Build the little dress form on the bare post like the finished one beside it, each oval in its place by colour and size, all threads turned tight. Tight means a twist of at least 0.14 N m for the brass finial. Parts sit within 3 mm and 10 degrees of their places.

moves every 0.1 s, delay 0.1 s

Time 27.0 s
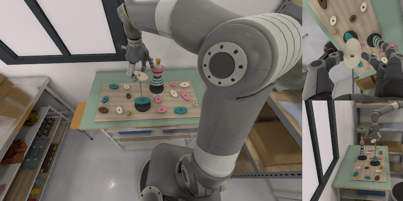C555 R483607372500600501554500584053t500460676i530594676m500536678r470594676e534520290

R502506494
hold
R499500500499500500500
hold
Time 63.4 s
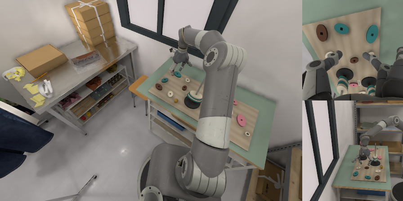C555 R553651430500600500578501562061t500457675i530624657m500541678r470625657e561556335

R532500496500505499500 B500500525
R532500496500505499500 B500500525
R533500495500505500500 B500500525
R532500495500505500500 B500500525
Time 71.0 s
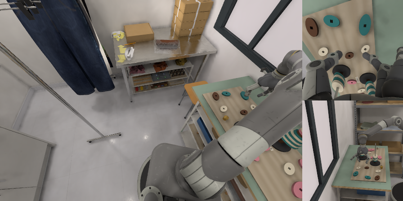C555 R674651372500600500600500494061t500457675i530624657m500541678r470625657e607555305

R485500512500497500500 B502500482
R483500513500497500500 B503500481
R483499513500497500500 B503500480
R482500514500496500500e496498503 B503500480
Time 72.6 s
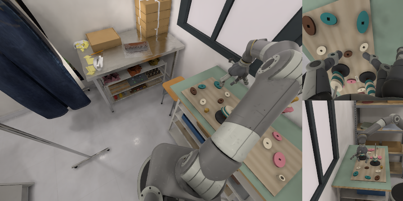C555 R637651396500600500598500520061t500457675i530624657m500541678r470625657e593550314

R473499512500496500500 B504500476
R472499512500496500500e493498503 B504500476
R472500511500495500500 B503500476
R473500510500495501500 B503500476
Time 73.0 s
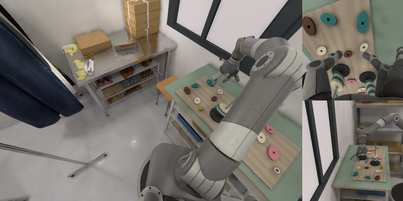C555 R625651402500600500596500526061t500457675i530624657m500541678r470625657e588549316

R473500510500495501500 B503500476
R472501510500495500500 B503500476
R472500509500495500500 B503500477
R472499508500495500500 B503500477
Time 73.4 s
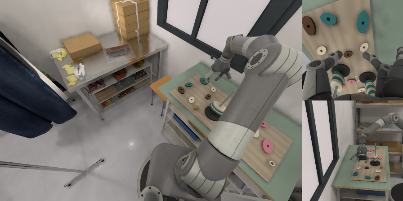C555 R612651406500600500594500534061t500457675i530624657m500541678r470625657e584548318

R473499508500496500500 B503500478
R473500507500496500500 B503500478
R473500506500495500500 B503500479
R474500506500495500500 B503500480
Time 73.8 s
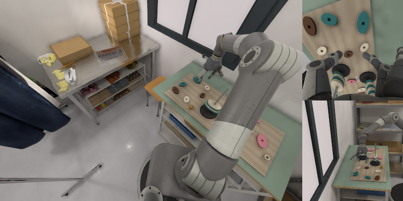C555 R600651409500600500591500540061t500457675i530624657m500541678r470625657e579546319

R475500506500496500500 B503500480
R476500505500496501500 B502500480
R477500504500496501500 B502500481
R477500503500496500500 B502500483
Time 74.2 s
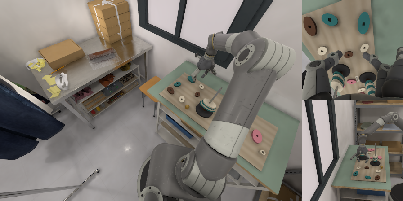C555 R589651412500600500589500546061t500457675i530624657m500541678r470625657e575546321

R476500504500496500500 B502500484
R478500504500497500500e496499501 B502500484
R480499503500497500500 B502500485
R482500502500497500500 B502500486
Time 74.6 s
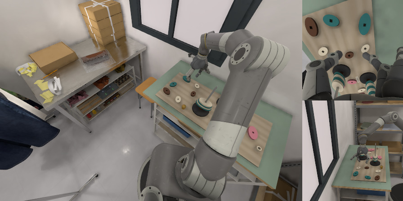C555 R579651413500600500586500551061t500457675i530624657m500541678r470625657e572545322

R481500502500497500500 B502500487
R483499501500497500500 B502500488
R485500501 B502500489
R486500501500498500500 B501500490
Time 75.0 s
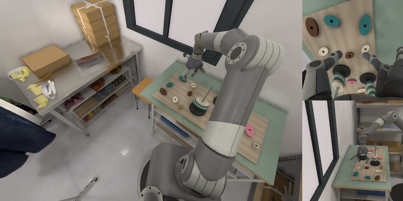C555 R570651414500600500583500555061t500457675i530624657m500541678r470625657e569545323

R486500501500497500500 B501500491
R487499500 B501500492
R489500500500499500500 B501500493
R491500501500498500500 B501500494
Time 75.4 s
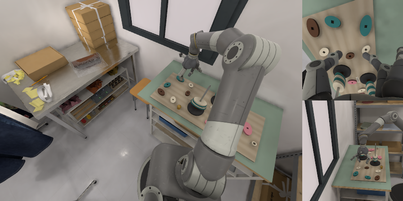C555 R565651414500600500582500558061t500457675i530624657m500541678r470625657e567544323

R492500501 B501500496
R493500501500499501500 B500500497
R494500500
R496499500500499500500
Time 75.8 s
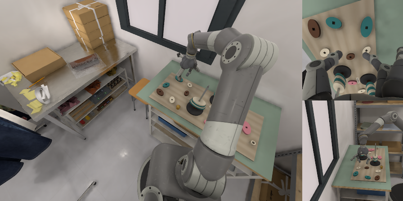C555 R562651415500600500581500559061t500457675i530624657m500541678r470625657e566544324

R496500500
hold
R499500500
hold
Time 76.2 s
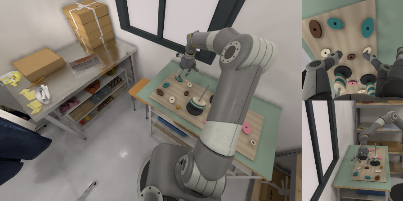C555 R560651415500600500580500560061t500457675i530624657m500541678r470625657e566544324

hold
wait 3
R500501500
Re501496502
Re501492504
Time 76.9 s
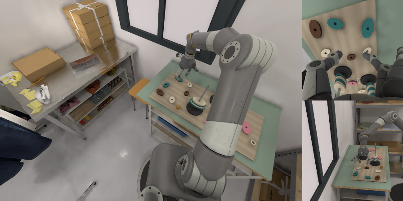C555 R560652415500600500580500560061t500457675i530624657m500541678r470625657e566545324

Re501490504
Re502490505
Re502489505
Re502488506
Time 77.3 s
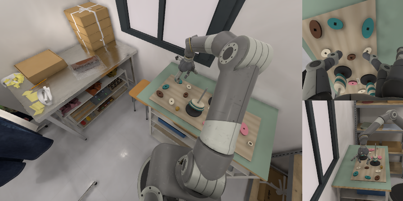C555 R560658415500600500580500560061t500457675i530624657m500541678r470625657e566548326

Re502487506
Re502488506
Re502489506
Re501489506
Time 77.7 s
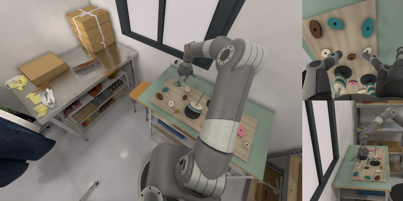C555 R560667415500600500580500560061t500457675i530624657m500541678r470625657e567551328

Re501489505
Re501491504
R500499500e501493503
Re501495502
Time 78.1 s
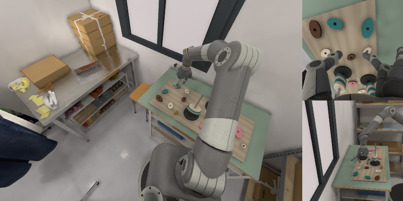C555 R560674415500600500580500560061t500457675i530624657m500541678r470625657e568554331

hold
hold
hold
hold
hold
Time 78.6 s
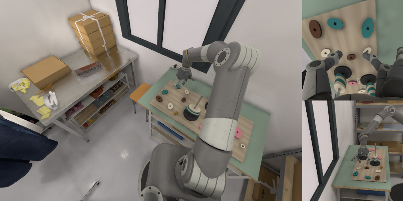C555 R560676415500600500580500560061t500457675i530624657m500541678r470625657e568554332

R500499501
R500499505
R501500512
R502503524
R502507534
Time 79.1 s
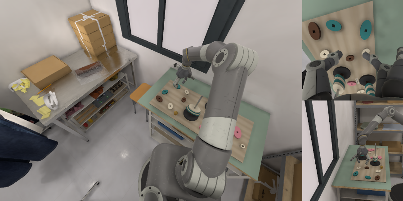C555 R561676419500600500580500560061t500457675i530624657m500541678r470625657e568556333

R503515541
R503524542
R502530532
R501531519
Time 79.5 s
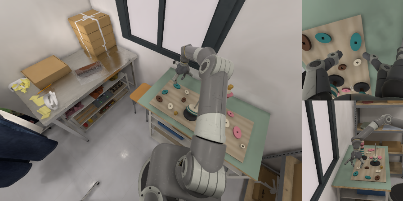C555 R562686437500600499580501560061t500457675i530624657m500541678r470625657e564579346

R500524509
R501516503
R500507501
R500502500
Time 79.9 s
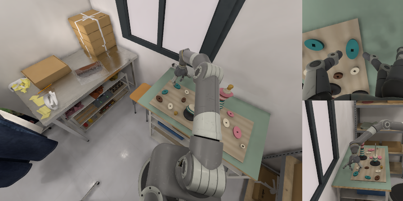C555 R562693440500600499580500560061t500457675i530624657m500541678r470625657e563586349

hold
hold
R500507500
R500515500501500499500
R500519500
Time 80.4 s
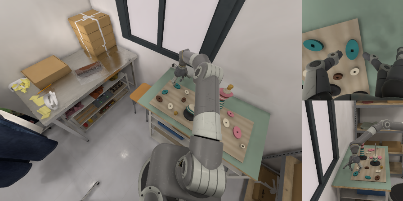C555 R562694440500600500580500560061t500457675i530624657m500541678r470625657e563587349

R500518500t500504501m500497501
R501514500t500511501m500489501
R500509499t500511500m500488500
R500504500t500503499i500500501m500496499r500499501
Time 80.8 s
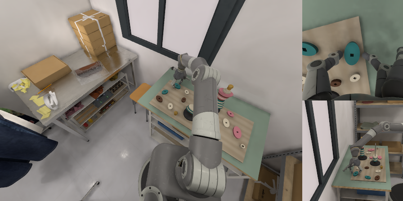C555 R562702440501600500580499560055t500460676i530624657m500538678r470625657e562591350

Rt500508499i500495504m500492498r500497503
Rt500510498i500493506m500489497r500492507
Ri500492506r500491508
Ri500492506r500491507
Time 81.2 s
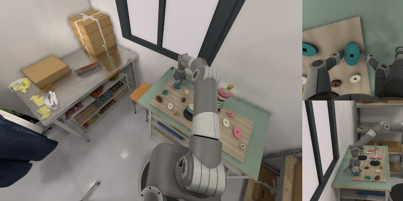C555 R562702440500600500580500560045t500462676i530620660m500531678r470622660e563592350

Ri500492506r500491506
R502502500i500492505r500493505
R502498500i500492505r500492505
R502490498t500510498i500492505r500492505
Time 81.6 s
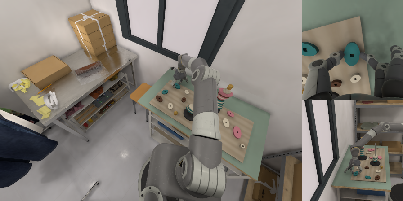C555 R562702440500600500580500560045t500463676i530611667m500531678r470610668e563591350

R502477492i500492505e507475493
R504464486500501500500i500492505m500489497r500495503
R506456479i500492504
R507452473500502500500
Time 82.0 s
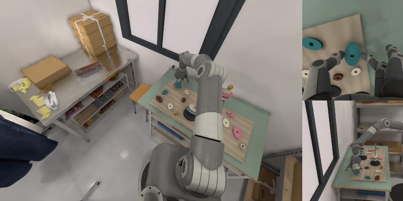C555 R563694436501600501580499559045t500464676i530601673m500532678r470603673e565582347

R508449469500503500500
R509449466499503500500
R510451464498504500500
R510453464498505501500
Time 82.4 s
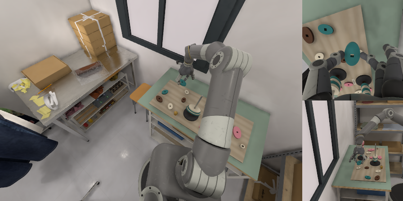C555 R566672423501600502582498557045t500464676i530596676m500532678r470601674e568558334

R510454462499505501500i500499501r500499500e504460462
R510454461499506501500e502462460
R511455460499507500500e497465460
R510457459498507500500i500499500r500497501
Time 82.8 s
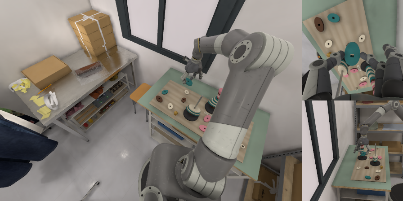C555 R571652407500600502587499550045t500464676i530596676m500532678r470600674e569539317

R511460456498506501500
R512463454499505501500r500496501
R513473450499506500500
R512484449498507500500
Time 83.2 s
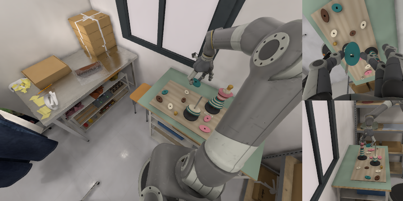C555 R576634387500600501591499541045t500464676i530594676m500532678r470596676e565525296

R511497454498508501500
R510506463499508501500
R507509475499505500500
R503508486499503500500
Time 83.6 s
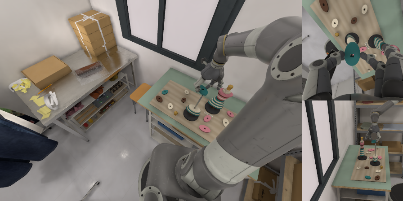C555 R581632367500600501595500530045t500464676i530594676m500532678r470595676e558519281

R501505494
hold
R501500500
hold
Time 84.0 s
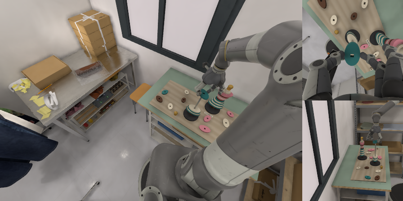C555 R582634363500600500596500528045t500464676i530594676m500532678r470595676e557518280

hold
R500502501
R500505501
R500508501500501500500
R500510500
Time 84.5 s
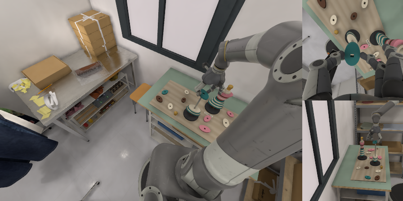C555 R582635364500600500596500528045t500464676i530594676m500532678r470595676e558518280

R500511500
R500511500
R500509500
R500506500500498500500
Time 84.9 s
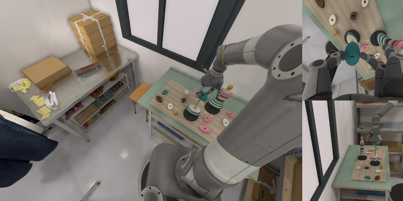C555 R582640364500600500596500527045t500464676i530594676m500532678r470595676e559519283

R500505500500489500500
R500504500500479500500
R500503500500469500500
R501502499500464500500
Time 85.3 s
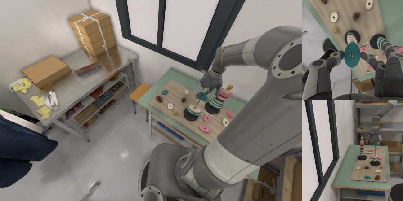C555 R581641364500600500590500543044t500464676i530594676m500532677r470595676e560519283

R501503500500470500500
R501505501500480500500
R501507501500490500500
R501509501500497499500
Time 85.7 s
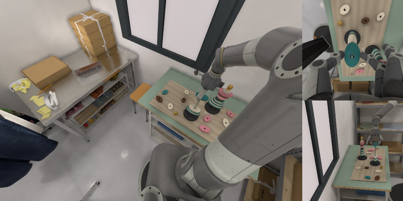C555 R581643364500600500564500577045t500464676i530594676m500532677r470595676e562520283

R501511501498499496500
R500513501495500493500
R499516502492500491500e505509521
R499519502491500489500e505512527
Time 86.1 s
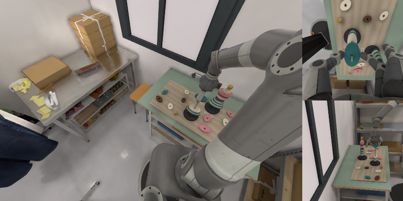C555 R581647364505600496562500579045t500464676i530594676m500532677r470595676e563521288

R499521502491500488500
R498522502491500487500
R498522503491500488500
R499521502492499489500
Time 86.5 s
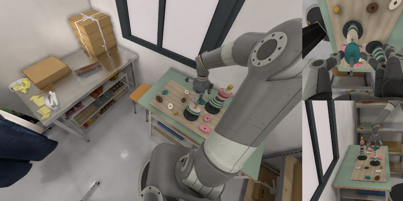C555 R581656364522596482562500578045t500464676i530594676m500532677r470595676e563527301

R499521501494499491500
R499522501495500493500m500490498r500500501
R500527501
R500531500
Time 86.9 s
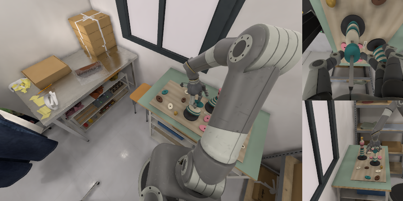C555 R581665365535590472562500578045t500464676i530594676m500531677r470595676e561534313

R500526500
R501518500
R501511500
R500507500t500507499m500493499
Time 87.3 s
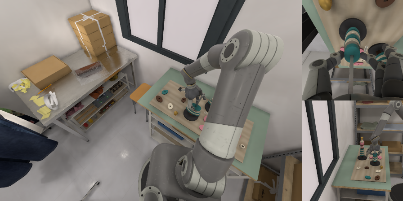C555 R581676365536589472562500578045t500464676i530595676m500532677r470595677e562540320

R500504500t500502500m500497500
Rt500499500m500501500
R500501500t500498500m500502500
Rt500497500m500503500
